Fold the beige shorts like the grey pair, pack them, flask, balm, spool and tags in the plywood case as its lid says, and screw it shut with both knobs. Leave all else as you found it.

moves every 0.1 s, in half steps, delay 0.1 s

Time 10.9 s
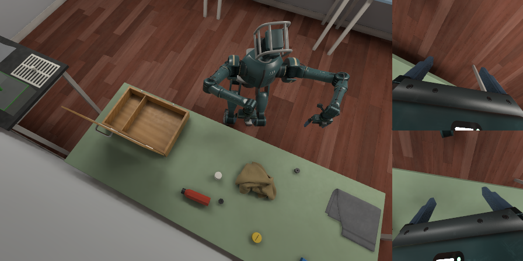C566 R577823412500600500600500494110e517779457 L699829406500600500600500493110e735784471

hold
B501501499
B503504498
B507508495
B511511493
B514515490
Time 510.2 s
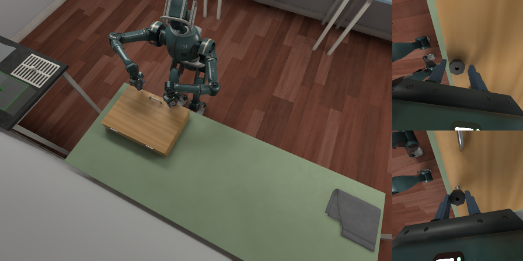C566 R387827486500600500457500410034e349771552 L451836455501600500443500418052e524795462

L500502500502380499500
L500502500500382500500
L500500500500382500500
L498498501500408500500
L500500500502456499500
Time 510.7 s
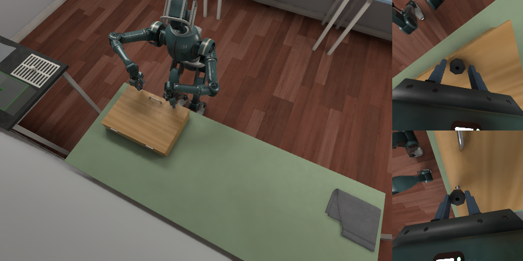C566 R387827486500600500457500410034e349771552 L451836455500600500543500410052e523797463

hold
L500500500500500500500
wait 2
L501500502500500500497
hold
L500500500500500500497
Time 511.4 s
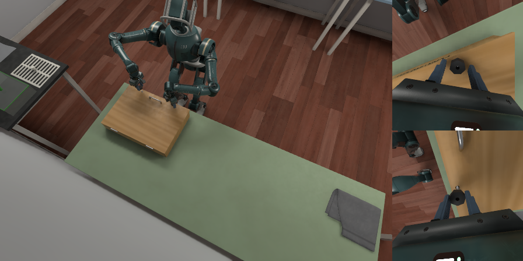C566 R387827486500600500457500410034e349771552 L451836455500600501547501412049e523797463

hold
L498500501500500500497
hold
L500500500500500500497
hold
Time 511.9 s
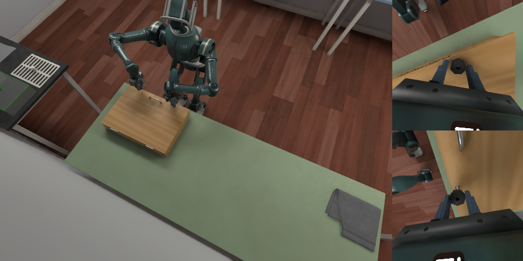C566 R387827486500600500457500410034e349771552 L450836455500600501547501412041e523798463

L500500500500500500497
hold
L500500500500500500497
hold
L500500500500500500497
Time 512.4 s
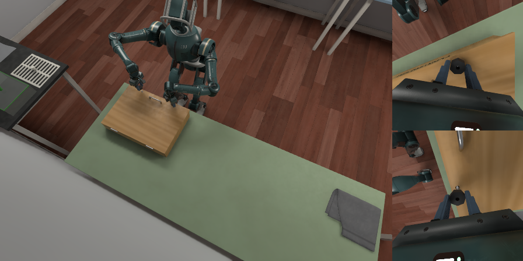C566 R387827486500600500457500410034e349771552 L451836455501600501547500412034e523798463

hold
L500500500500500500497
hold
L500500500500500500497
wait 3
L500500500500508500500
L500500500500520500500
L500500500500528500500
L500500500500530500500
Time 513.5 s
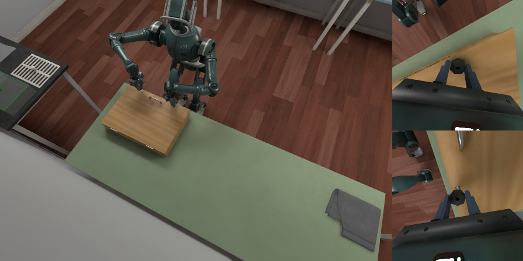C566 R387827486500600500457500410034e349771552 L451836455501600501536500407034e523798463

L500500500500530500500
L500500500500530500500
L500500500500532500500
L500500500500532500500
L502500499500530500500
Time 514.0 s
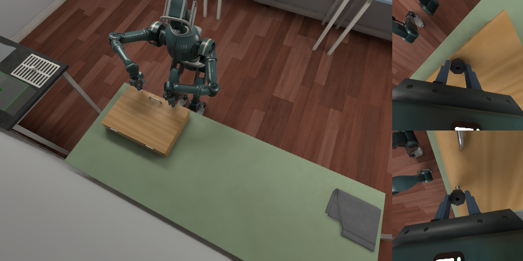C566 R387827486500600500457500410034e349771552 L451836455501600501507501400034e523798463

L502500499500530500500
L502500499500530500500
L500500500500530500500
L500500500500530500500
L500500500500530500500
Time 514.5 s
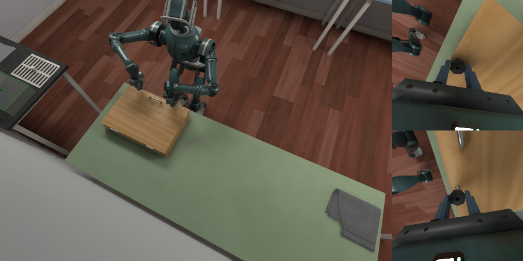C566 R387827486500600500457500410034e349771552 L451836456501600500475501403034e523798463

L500500500500530500500
L502500499500530500500
L500500500501530502500
L500500500501530502500
L500500500500522500500
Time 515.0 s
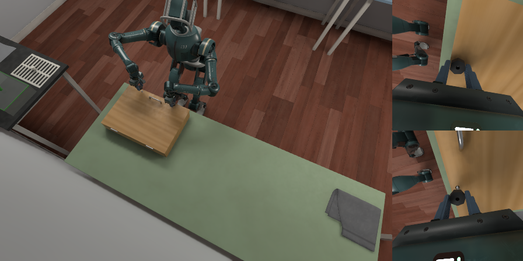C566 R388827486500600500457500410034e349771552 L451836456501600500451501413034e523798463

L500500500500510500500
hold
hold
L500500500500518500500
L500500500498548501500
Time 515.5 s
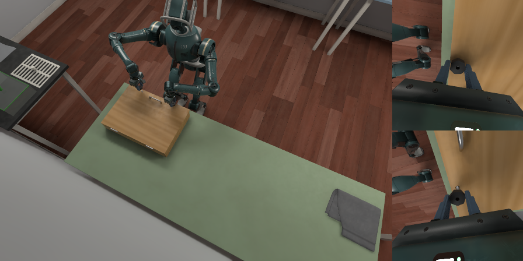C566 R387827486500600500457500410034e349771552 L451836456501600500443501418034e523798463

L502500499498568501500
L502500499500574500500
L502500499501574502500
L502500499501574502500
L500500500500574500500
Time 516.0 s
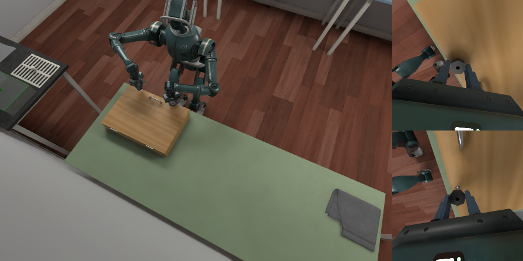C566 R387827486500600500457500410034e349771552 L451836456500600500404500472034e524798463

L500500500498574501500
L502500499499576503500
L502500499501576502500
L502500499500574500500
L500500500500574500500
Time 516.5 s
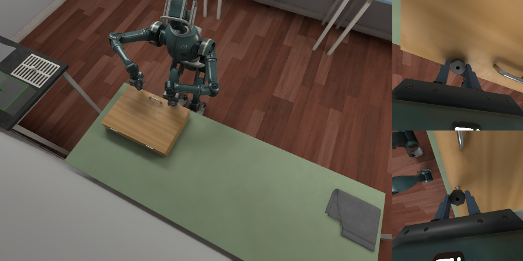C566 R387827486500600500457500410034e349771552 L451836456500600500409500541034e524798463

L500500500501576502500
L500500500501570502500
L500500500500544500500
hold
hold
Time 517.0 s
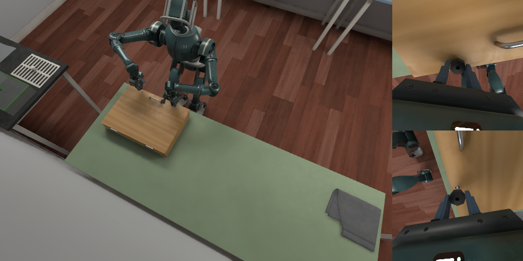C566 R387827486500600500457500410034e349771552 L451836456500600500439500579034e524798463

hold
L500500500500500500518
hold
hold
hold
hold
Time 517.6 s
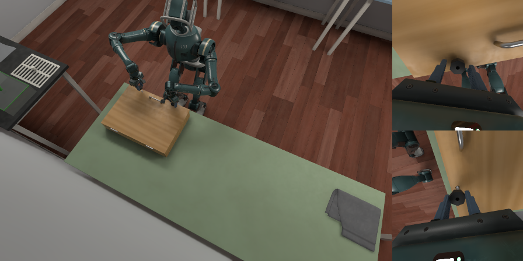C566 R387827486500600500457500410034e349771552 L451836456500600500439500579052e524798463

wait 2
L500500500500474500500
L499500498500426500500
L499500498499392498500
L499500498499382498500
L500500500500382500500
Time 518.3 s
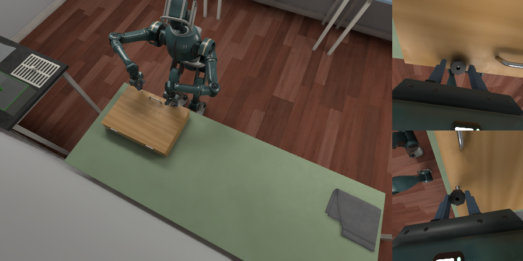C566 R387827486500600500457500410034e349771552 L451836455501600500405501531052e523799463

L500500500502382499500
L500500500502382499500
L498500501499382498500
L497500499499382498500
L499500498500382500500
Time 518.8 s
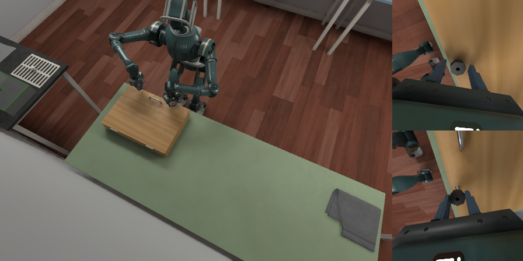C566 R387827486500600500457500410034e349771552 L451836455501600500430501428052e522801463

L500502500500382500500
L501500502502380499500
L500500500502380499500
L500500500499382498500
L500500500499410498500
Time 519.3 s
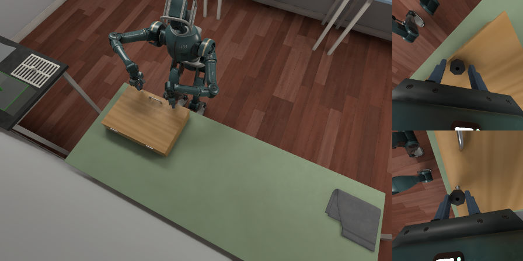C566 R387827486500600500457500410034e349771552 L451836455500600501535501406052e522804463

L500500500500456500500
hold
hold
hold
hold
L500500500500500500497
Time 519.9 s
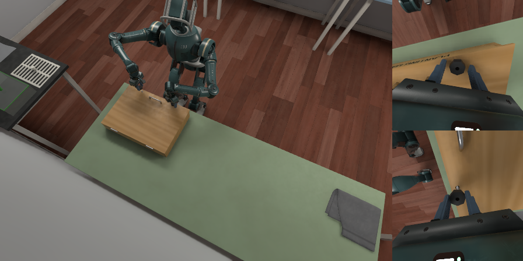C566 R387827486500600500457500410034e349771552 L451836455500600500562500421052e522805463

hold
L500500500500500500497
hold
L498500501500500500497
hold
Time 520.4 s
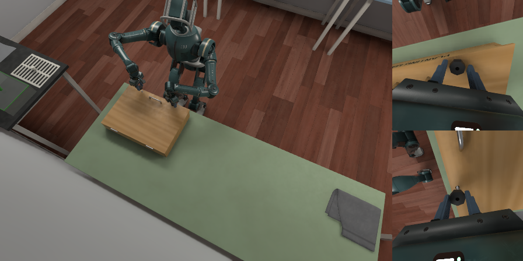C566 R387827486500600500457500410034e349771552 L451836455500600500562500421044e522805463

L500500500500500500497
hold
L500500500500500500497
hold
L500500500500500500497
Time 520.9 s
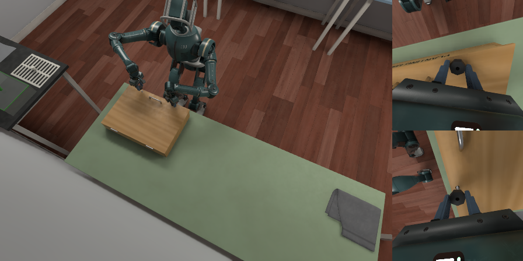C566 R387827486500600500457500410034e349771552 L451836455500600500562500421037e522805463

hold
L500500500500500500497
hold
L500500500500500500497
hold
hold
L500500500500500500497
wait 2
L501500502500518500500
L501500502500550500500
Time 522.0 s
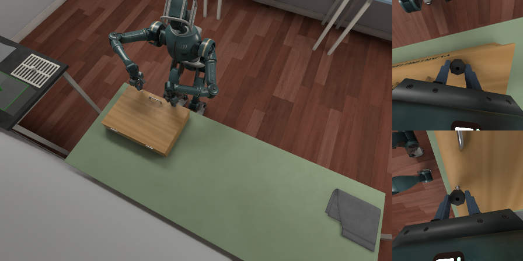C566 R387827486500600500457500410034e349771552 L451836455500600500557500418034e522805463

L501500502500572500500
L500500500500578500500
L500500500500580500500
L500500500500580500500
L500500500500578500500
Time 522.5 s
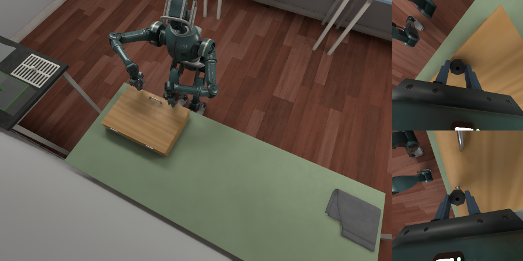C566 R387827486500600500457500410034e349771552 L451836455501600501489501401034e522804463

L500500500501578502500
L500500500501578502500
L500500500500578500500
L500500500500580500500
L500500500500580500500
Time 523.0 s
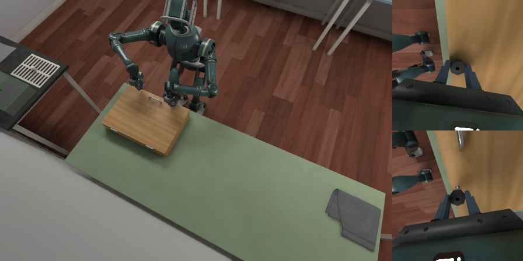C566 R387827486500600500457500410034e349771552 L451836456501600501425501434034e522803463

L500500500501578502500
L500500500501578502500
L500500500499578503500
L500500500498580501500
L500500500500580500500
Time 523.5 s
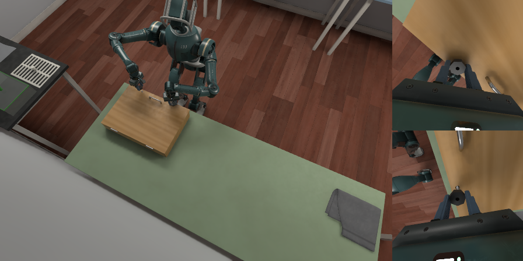C566 R387827486500600500457500410034e349771552 L451836456501600500400501503034e522802463

L500500500501578502500
L500500500501578502500
L500500500500580500500
L500500500501580502500
L500500500501560502500
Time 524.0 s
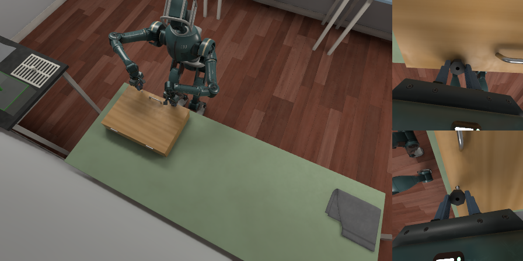C566 R387827486500600500457500410034e349771552 L451836456500600500429500571034e523801463

L500500500500528500500
hold
hold
L500500500500500500518
hold
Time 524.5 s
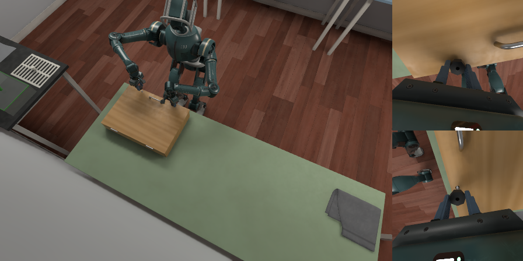C566 R387827486500600500457500410034e349771552 L451836456501600500439500579037e523801463

hold
hold
hold
hold
L500500500500474500500
L500500500500426500500
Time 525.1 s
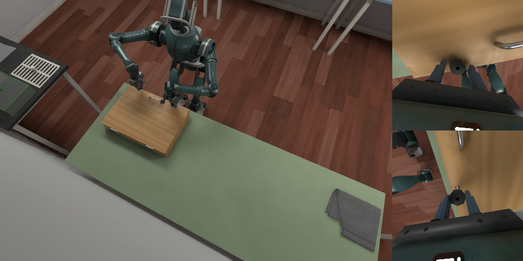C566 R387827486500600500457500410034e349771552 L451836455501600500433500574052e523801463

L500500500500392500500
L500500500501382497500
L500500500501382497500
L500500500499382498500
L500500500500382500500
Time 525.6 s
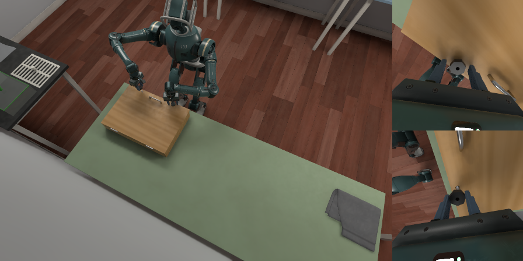C566 R387827486500600500457500410034e349771552 L451836456501600501403501476052e522804463

L499500498500382500500
L500500500499382498500
L500500500501380497500
L500502500502380499500
L500500500500382500500
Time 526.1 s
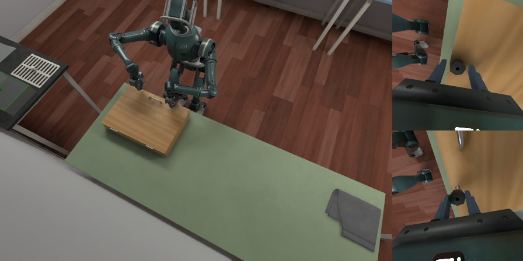C566 R387827486500600500457500410034e349771552 L451836455500600501480501402052e521807464

L500500500499382498500
L500500500499382498500
L500500500500408500500
L500500500500456500500
hold
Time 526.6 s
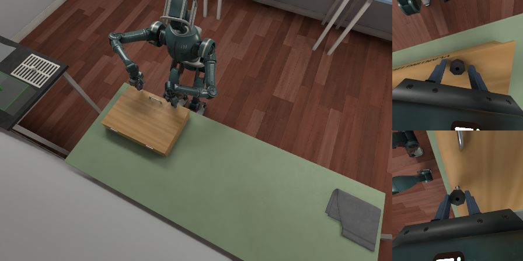C566 R387827486500600500457500410034e349771552 L451836455500600500561500421052e520810465

hold
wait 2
L500500500500500500497
hold
L500500500500500500497
hold
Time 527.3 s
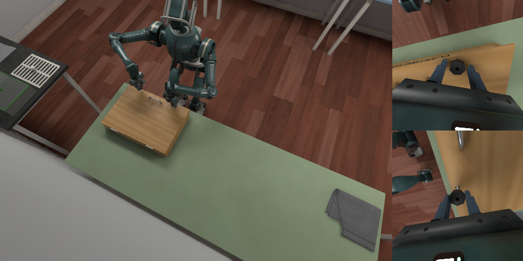C566 R387827486500600500457500410034e349771552 L451836455500600500562500421047e520810464

L500500500500500500497
hold
L500500500500500500497
hold
L500500500500500500497
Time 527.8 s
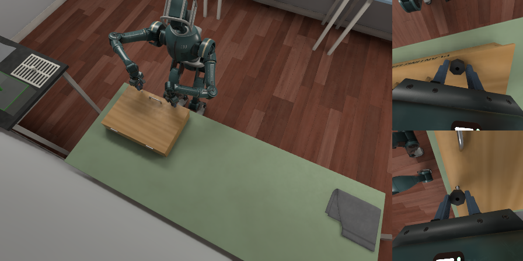C566 R387827486500600500457500410034e349771552 L451836455500600500562500421041e520810464

hold
L500500500500500500497
hold
L500500500500500500497
hold
L500500500500500500497
hold
hold
L500500500500500500497
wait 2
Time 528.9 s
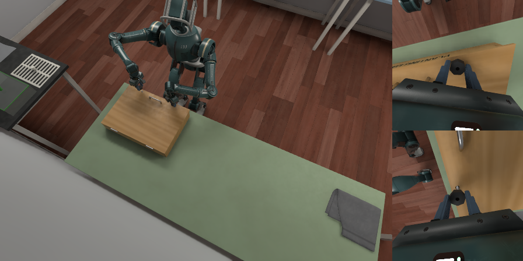C566 R387827486500600500457500410034e349771552 L451836455500600500562500421034e520810465

L500500500500518500500
L500500500500550500500
L500500500500572500500
L500500500501578502500
L500500500501578502500
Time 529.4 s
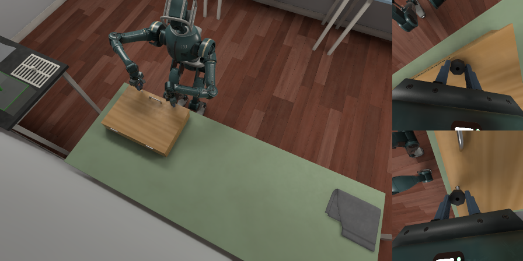C566 R387827486500600500457500410034e349771552 L451836455500600501519501402034e520809464

L500500500500578500500
L500500500500578500500
L500500500500580500500
L500500500500580500500
L500500500501578502500
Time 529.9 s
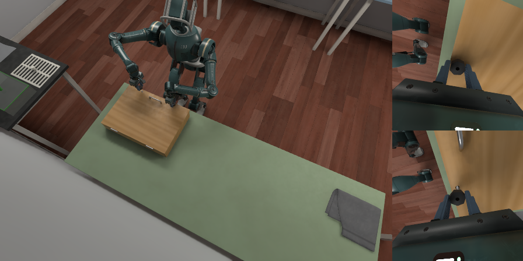C566 R387827486500600500457500410034e349771552 L451836455501600501447501415034e521807464

L500500500501578502500
L500500500500578500500
L500500500500578500500
L500500500501580502500
L500500500501580502500
